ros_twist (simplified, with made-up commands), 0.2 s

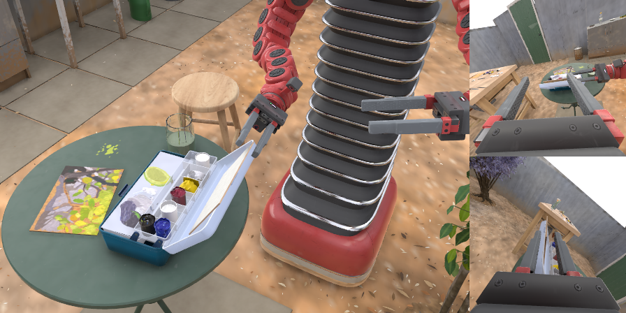R 653 -55 189, 99 15 0, 13 -85 51, 28. L 665 164 345, 38 -91 -13, -91 -35 -23, 80. Camera 1256 246 741, -66 -37 -65, -49 87 0

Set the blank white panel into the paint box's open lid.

right_twist: {linear: {x: -0.076, y: 0.015, z: 0.042}, angular: {x: 0.00, y: 0.00, z: 0.00}}
right_gripper: {position: 0.031}
left_twist: {linear: {x: 0.000, y: 0.000, z: 0.000}, angular: {x: 0.00, y: 0.00, z: 0.00}}
left_gripper: {position: 0.080}
